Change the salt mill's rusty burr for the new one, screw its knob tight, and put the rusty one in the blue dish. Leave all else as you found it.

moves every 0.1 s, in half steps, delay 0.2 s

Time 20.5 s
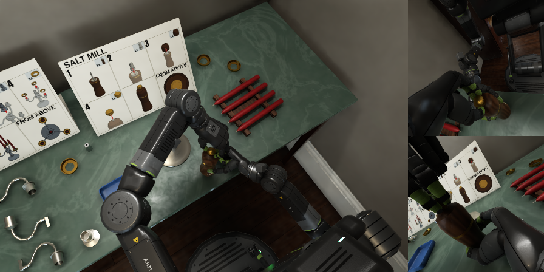C566 R516750337407534483482500598038t515521624i524573626m506574625r490543556l478542551e619762271 L515722337499600500407499536022t515472624i524434626m506436625r490460566l478461559e463684281

L498498497501410502500t502482495m500508497
L496498495503386500500t503481494i498512496m500508496r500500497e417486427
L498498494503382500500t504478492i497514495m499510495r500500497l501500498e427462427
L499498496503392498500m499510496l501500498e448442439
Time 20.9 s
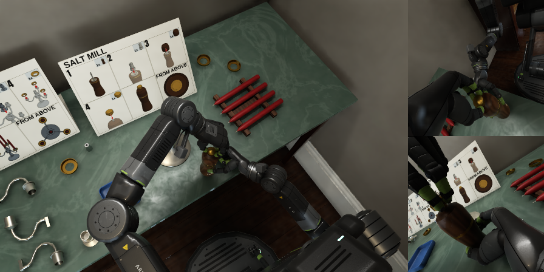C566 R516750337407534483482500598038t515521624i524573626m506574625r490543556l478542551e619763271 L515722337498600499400498498018t514470624i525436626m506438625r490460563l479461557e456684276

L502498496503402498500t505478492r500500497l500500498
L502498496502410499500l500500498
L502498496502412499500
L502498499502414499500m500509496r500499498l500499498e508466501
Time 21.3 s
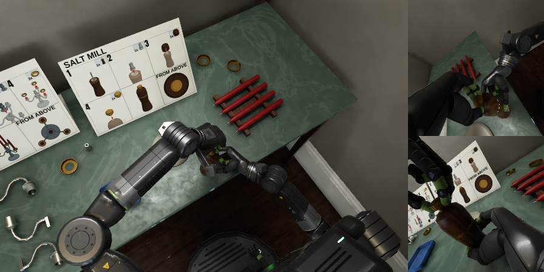C566 R516750337408534483482500598038t515521624i524573626m506574625r490543556l478542551e619763271 L515722337499600500421499439017t514470624i524436625m505439624r490460560l479461555e445674265

L502498499501410502500e516480515
L502498499501402502500
L504498499501394502500r500499498l500499499
L503496500501388502500
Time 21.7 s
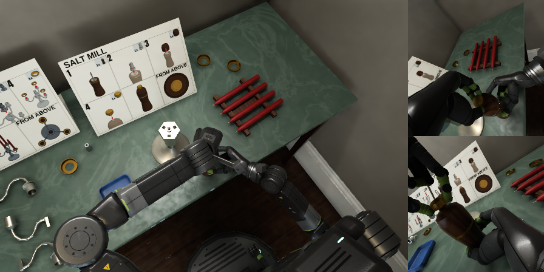C566 R516750336407534483482500598038t515521624i524573626m506574625r490543556l478542551e619763271 L515722336499600499476499403017t515470624i524436625m505439624r490459558l479460552e446667264

L503498500501382502500e585476569
L503498500501378502500r499499499l500499499
L503496500501376502500e597492565
L502498499500376500500e599492556
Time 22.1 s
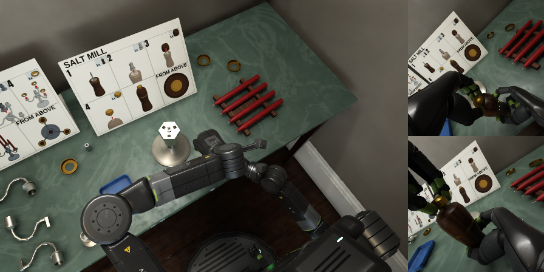C566 R516750337408534483482500598038t515521624i524573626m506574625r490543556l478542551e619763271 L515722336500600500541500409017t515470624i524436625m506439624r490459556l478459551e457663274

L500496500498376501500
L500496500498378501500
Ri497480494m500483495e500500497 L502498499498376501500e582512534
L500498497498378501500e584484523
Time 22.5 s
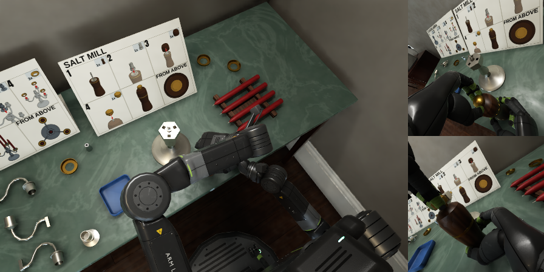C566 R516750337407534483482500598038t516521624i524573626m506574625r490543556l478542551e619763271 L515722337500600500598500480017t514470624i524436625m506439624r490458556l478458551e475661285

L499496498501384502500e576476516
L500496500500424500500e548486507
L499496498500466500500
L499496498499492498500
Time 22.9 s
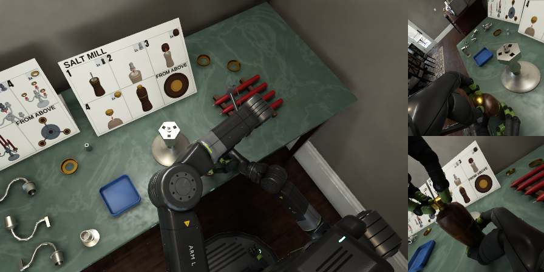C566 R516750337407534483482500598038t515521624i523573626m506574625r490543556l478542551e619763271 L515722337499600500584501555017t514470623i524436625m506439624r490458556l478458551e491661290

Lt506478492i497514495r500499500
hold
hold
L500498497t502488497i499508498m500504499
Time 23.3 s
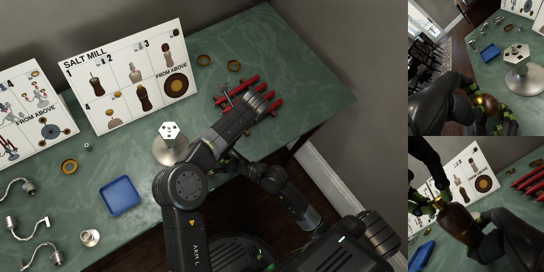C566 R516750337407534483482500598038t516521624i522573626m506574625r490543556l478542551e619763271 L515722337499600500579501561017t515470624i524436625m505439624r490457556l478458551e493660291

L499498496500502500500t499500500i501500500m500499500r500501500
L499498496t499501500i500499500
L499498496500510500500t499501500i500499500m500498500
L499498496499548498500t499501500i500498500m500498500e472506496
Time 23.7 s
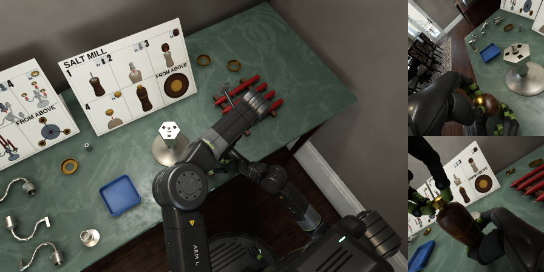C566 R516750337407534483482500598038t515521624i522573625m506574625r490543556l478542551e619763271 L516722337499600500579501561019t516471624i524435626m505438625r490457556l478458551e493660290

L498498497499592498500t499502500i500498500m500497500e446512490
L498498497499616498500t499503500i500497500m500497500
L498498497500620500500e428492473
L498496497500622500500t500501500m500497500r500500503l500501503
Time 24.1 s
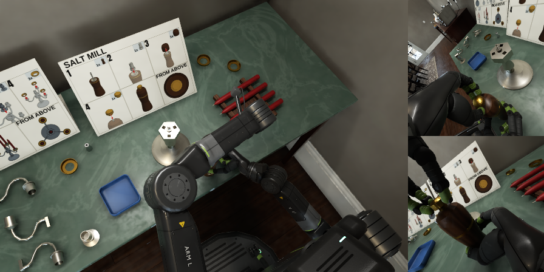C566 R516750337407534483482500598038t515521624i523572625m506574625r490543556l478542551e619763271 L516722336500600499597501524025t515473624i524432626m505435625r490458556l478458551e488661289

L498500497500622500500m501498500r500501503
L496500498499622498500t501500500m501498500r500501507l501502506e405500448
L496498498499624498500l500501503
L496498498499622498500l500500503
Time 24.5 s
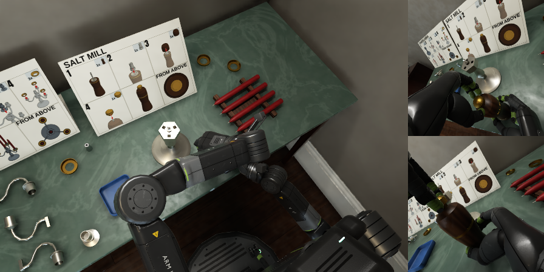C566 R516750337407534483482500598038t515521624i522572625m506574625r490543556l478542551e619763271 L515722336499600500583501445029t514475624i524431626m506432625r490459559l478459553e473659283

L497498500499622498500t500501500r500500502l500500502
L497500500499614498500r500500502
Rt502534489 L498500501499606498500r500500502e442528448
L498500501499598498500r500500502l501500501
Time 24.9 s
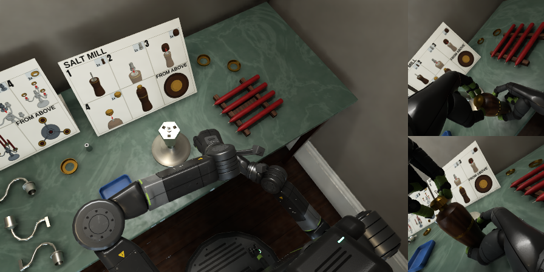C566 R516750337407534483482500598038t515521624i522572625m506574625r490543556l478542551e619763271 L515722336499600499525500403029t515475624i524431626m506431625r490459563l478460557e454662271

L500498503499592498500
L498500501498588497500
L500500503498588497500l500501501
L500500503499590498500
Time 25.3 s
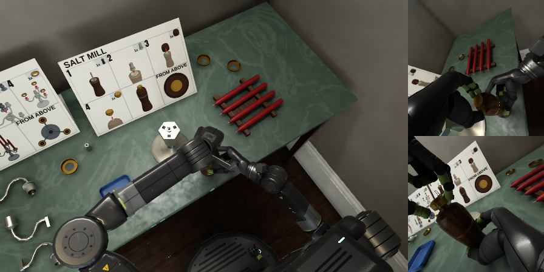C566 R516750337407534483482500598038t515521624i522572625m506574625r490543556l478542551e619763271 L515722336498600500451499413030t515476624i524431626m506431625r490459566l479460559e445668264

L501498502500594497500
L500498500499602498500
L500500500500612500500
L503500500500620500500
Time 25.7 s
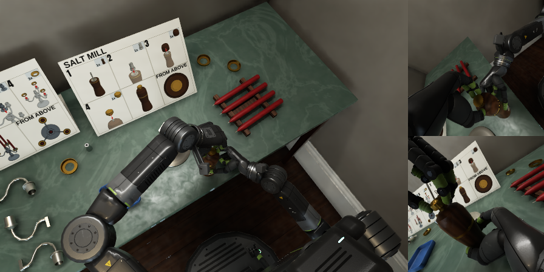C566 R516750337407534483482500598038t514520624i522572625m506574625r490543556l478542551e619763271 L515722337499600500413499450030t515476624i524431626m506431625r490459566l478461559e446678266

L503498500500616500500
L503498500497576500500
L502498499498534501500
hold
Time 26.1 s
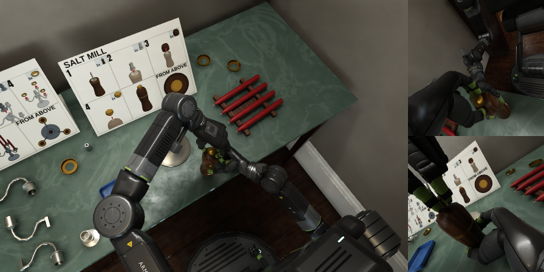C566 R516750337407534483482500598038t515520624i522572625m506574625r490543556l478542551e619763271 L515722337500600500405500532030t515476624i524431626m506431625r490459566l478461559e459684279

hold
hold
L499498498501498502500t500496500i500506499m500504500
hold
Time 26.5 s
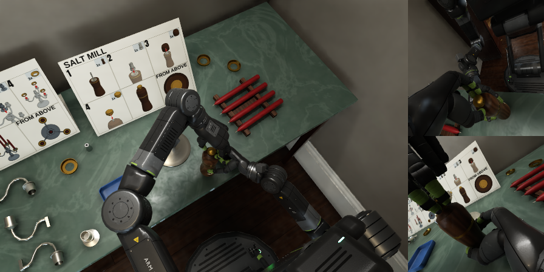C566 R516750337407534483482500598038t515520624i522572625m506574625r490543556l478542551e619763271 L515722337500600499408500539030t515476624i524431626m506431625r490459566l478461559e463684282

L499498498503496500500i500506500m500504500
Lt500497500i500499500m500504500
Lt500497500m500504500
L499498498500490500500t500501500i499502500m500501500e491494494
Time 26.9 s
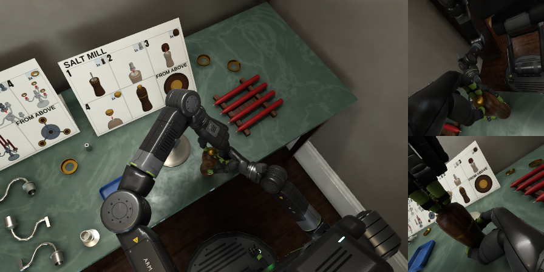C566 R516750337407534483482500598038t515520624i522572625m506574625r490543556l478542551e619763271 L515722337499600500407499537023t515473624i524435625m506435625r490459566l478461559e463684281

L498500497500452500500t501492498i499507499m500504498r500500499l501500499e457496469
L498500497500410500500t502482494i498511497m499508496r500500497l501500497
L496498495502386499500t503475491i498513496m499511495e418488429
L496498495502382499500r500500497e428464429
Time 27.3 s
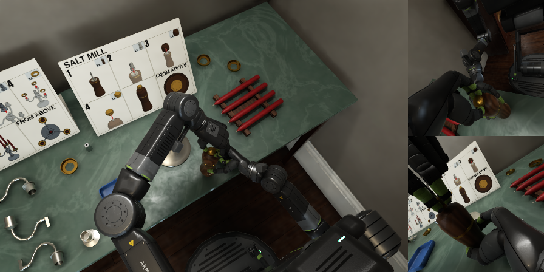C566 R516750337407534483482500598038t515520624i522572625m506574625r490543556l478542551e619763271 L515722337499600500403499526021t515472624i524435626m506436625r490459566l479461559e460683279

L499498496502392499500t503477492i498513496m500511496r500500497l501500498e449444441
L502498496502402499500i498514496l501499498
L503498498502410499500r500500497l500499498
L500498497502412499500r500500497l500500498
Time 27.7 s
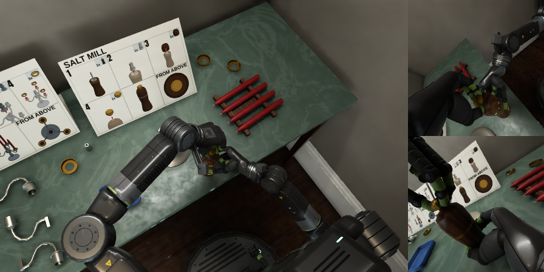C566 R516750337408534483482500598038t514520624i522572625m506574625r490543556l478542551e619763271 L515722337499600500416499446018t514470623i524436625m506438624r490460562l479461556e446677267

L500498497502412499500e504472499
L502498499503410500500r500499497l500499498
L504498499503402500500
L504498499501396502500
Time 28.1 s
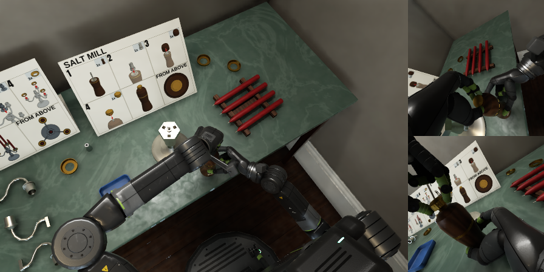C566 R516750336407534483482500598038t514520624i522572625m506574625r490543556l478542551e619763271 L515722336499600500454499411018t514470624i524436626m506438625r490460559l479460553e445668263

L503498500500388500500t504477492r499499499l500499499
L503498500500380500500e583478568
L501498502501376502500
L503498500500376503500r500499499e601488567
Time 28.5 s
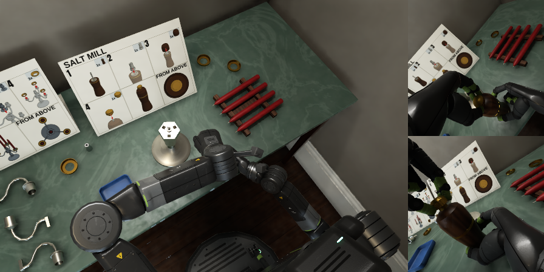C566 R516750336407534483482500598038t515520624i522572625m506574625r490543556l478542551e619763271 L515722336500600500531500405018t514470624i524437626m506438625r490458557l478459552e453664271

L501498502500376503500e600494558
L500498500500378500500
L500498500500376500500e585516544
Re500498500 L499498498498376501500e584504533
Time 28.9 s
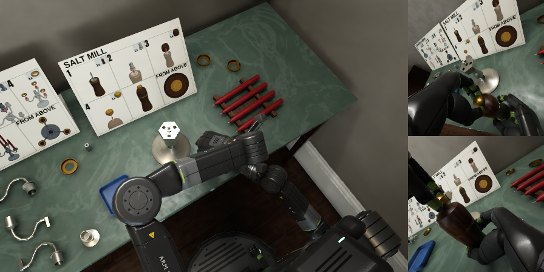C566 R516750337407534483482500598038t515521624i522573625m506574625r490543556l478542551e619763271 L515722336500600501587500450018t514470624i524437626m506438625r490458556l478458551e471662283

L500498500498378501500e584484523
L500498500500386500500e573480515
Ri500481495 L500496500500424500500
L499496498500466500500e521492502
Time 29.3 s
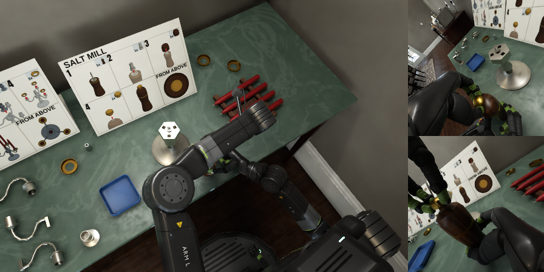C566 R516750337407534483482500598038t515520624i522573625m506574625r490543556l478542551e619763271 L515722337499600501592501540018t514470624i524437626m506438625r490457556l478458551e487662289

hold
hold
hold
Lt503488497i499507498m500505498
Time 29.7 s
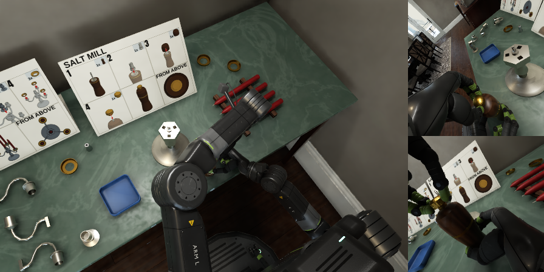C566 R516750337408534483482500598038t516520624i524573625m506574625r490543556l478542551e619763271 L515722337498600501579501561018t514470624i524437626m506438625r490457556l478458551e493660290

L500498497t499500500i500501500m500501500
L500498497499502498500t500501500i500499500m500499500
L499498496499510498500t500501500i500498500m500498500
L499500496499548498500t500501500i500498500m500498500e471506494
L498500497500590500500t500502500i500497500m500497500e446514490
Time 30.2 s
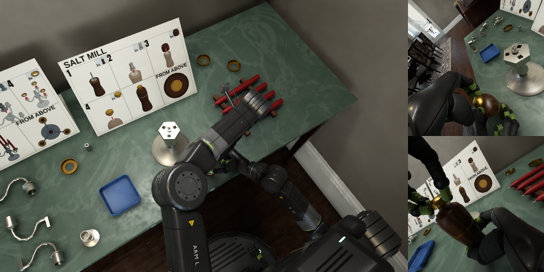C566 R516750337408534483482500598038t516520624i524572625m506574625r490543556l478542551e619762271 L516721337499600500580501560021t514472624i524435626m506436625r490457556l478458551e493660290

L498498497500616500500t500504500i500496500m500496500
L498496497500620500500t501502500i500496500r500501501l500501501e428492473
L499498496500622500500t501501500i500498500r500501504l500501504
L498500497500622500500t501500500m500499500l500501503
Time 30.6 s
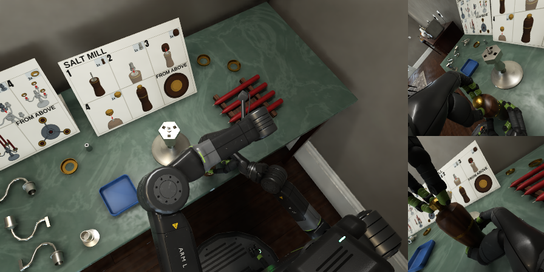C566 R516750337408534483482500598038t515520624i524572625m506574625r490543556l478542551e619762271 L515722336499600500600501504028t514475624i524432626m506433625r490457556l478458551e484661288

L496496498500622500500r500501507l501501506e405502448
L498498497498622501500l501501504
L498500497497622500500r500501505l501501504
L497498500499620498500r500500502e411524434
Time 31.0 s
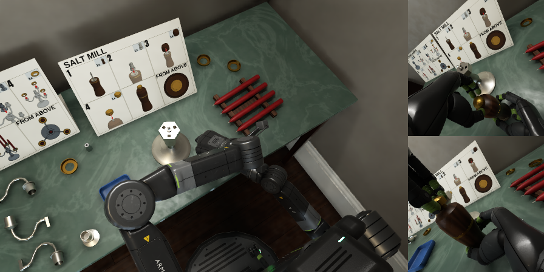C566 R516750337407534483482500598038t515520624i524572625m506574625r490543556l478542551e619763271 L515721336499600500570501429030t514475624i524430626m506431625r490459562l478460556e468659281

L497498500499614498500
L497500500500608500500r500500501
L498502501499600498500e459526461
L498500504499592498500
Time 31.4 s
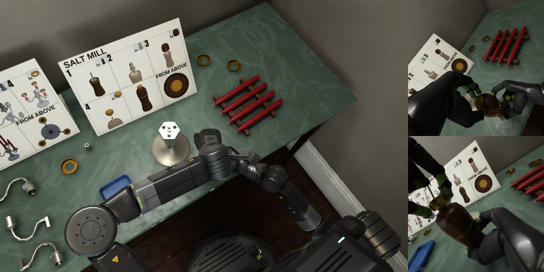C566 R516750336407534483482500598038t515520624i524572625m506574625r490543556l478542551e619762271 L515721336498600500497500400030t515475624i524430626m506431625r490460565l479461559e451664269

L500498503498588497500
L501500502498588497500
L500498503499588498500e506564518
L501498502500592500500
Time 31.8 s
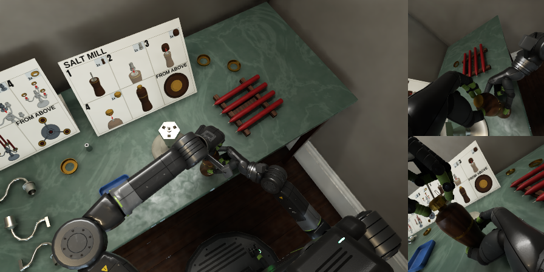C566 R516750336407534483482500598038t515520624i524572625m506574625r490543556l478542551e619762271 L515721336498600500444499417030t515475624i524430626m506431625r490460566l479461559e445669263

L500500500500602500500
L503498500500612500500
L503500500500620500500e576518573
L503498500498616501500
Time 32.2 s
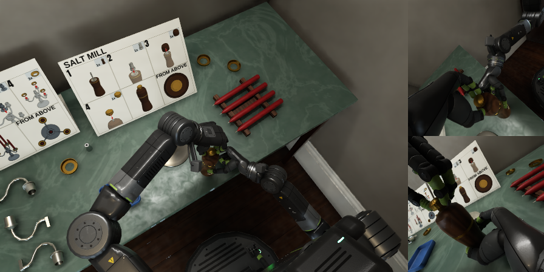C566 R516750337408534483482500598038t515520624i524572625m506574625r490543556l478542551e619763271 L515722337499600500403499475030t515475624i524430626m506431625r490460566l479461559e448681268

Rt503535488 L502498499498578501500
L502496499
L498498497501506502500
hold
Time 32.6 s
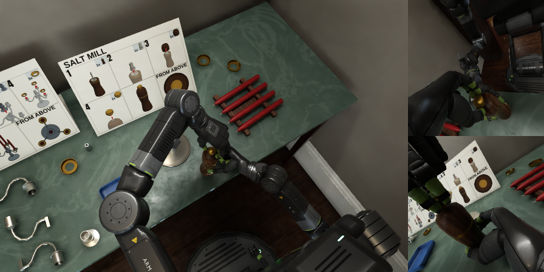C566 R516750337407534483482500598038t515520624i524572625m506574625r490543556l478542551e619763271 L515722337500600500407500537030t515475624i524430626m506431625r490460566l479461559e462683281

hold
Lt500496500i500507499m500505500
L500498500498498501500
Li500507499m500505500
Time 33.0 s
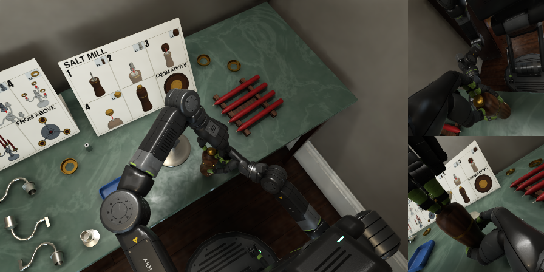C566 R516750337408534483482500598038t515520624i524572625m506574625r490543556l478542551e619763271 L515722337500600501408499538030t515475624i524430626m506431625r490460566l479461559e463683281

L499500498500498500500t500497500i499500500m500505500
L498500497500498500500t500497500
L498498497500490500500t501496499i499504499m500502499
L498498497500452500500t502487496i499510497m500506497r500500497l500500498e459496471
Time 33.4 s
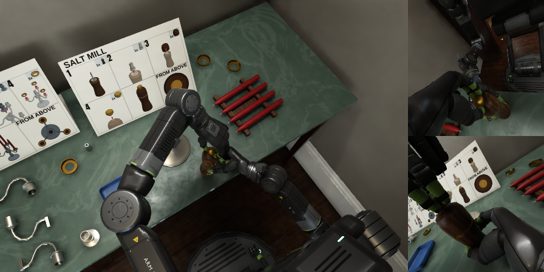C566 R516750337408534483482500598038t515520624i524572625m506574625r490543556l478542551e619763271 L515722337499600500407499537021t515472624i524434626m506437626r490460566l479461559e463683281

L498500497500410500500t502484495i499511497m500508496
L496498495502386499500t502483495r500500497l501500497
L498496494503382500500t503481494i498512497m499509496r500500497e428466429
L501496494503392500500t503478492i498513496m499510495r500500497l501499498e450440442
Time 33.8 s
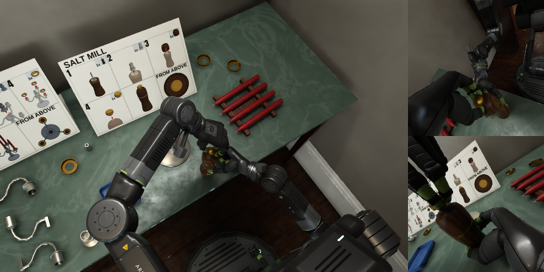C566 R516750337407534483482500598038t515520624i524572625m506574625r490543556l478542551e619763271 L515722337499600499400499499018t514470624i524436625m507438625r490460564l479461557e456683276

L502498496502402499500r500500497l500500498
L503498498502410499500t504477492i498514496m500511496r500500497l500500498
L500498497502414499500l500500498
L502498496503414500500r500499497l500499498e506464498
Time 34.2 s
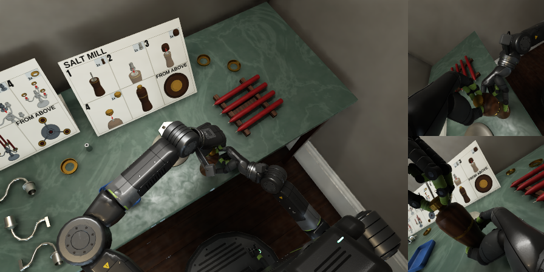C566 R516750337408534483482500598038t515520624i524572625m506574625r490543556l478542551e619763271 L515722337499600499425499434017t514469623i524436625m506439624r490460560l479460555e445674265

L503498498501412502500e512502516
Rt504535488i497481494 L504498499500400500500e528520539
L503498500500388500500r500499499l500499499
L503498500500380500500
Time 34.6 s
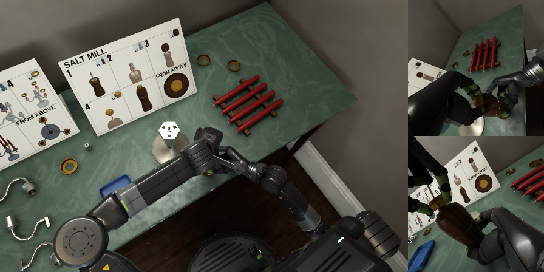C566 R516750336407534483482500598038t515520624i524572625m506574625r490543556l478542551e619763271 L515722336499600500467500406017t514469624i524437626m507439625r490459558l479460553e445668264

L503498500501380502500e584476570
L503498500500378503500t505476491r499499499l500499499e593474568
Re500500497 L502498499500378503500e604462563
L502498499498376501500e605460552
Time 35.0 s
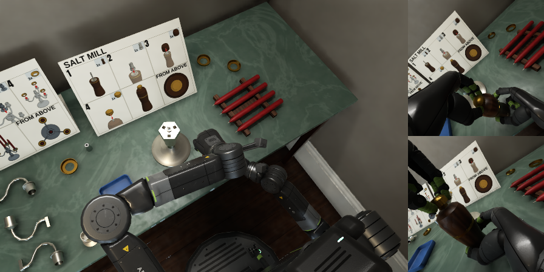C566 R516750337407534483482500598038t515521624i523572625m506574625r490543556l478542551e619763271 L515722336501600500543500410017t514470624i524437626m507439625r490458557l478459552e456667275

L502498499498376501500
L502498499498376501500e586514543
L500498497498376501500e583508531
L499498498500378500500e580484521
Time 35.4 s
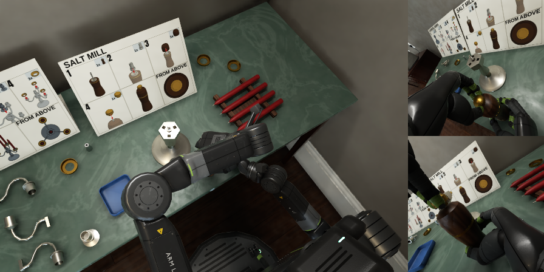C566 R516750337407534483482500598038t516521624i523573625m506574625r490543556l478542551e619763271 L515722337500600501598500481017t514469624i524437626m507439625r490458556l478458551e476661285

L499498498500386500500e574474513
L502498499499428498500
L502496499499470498500
Rt501534488
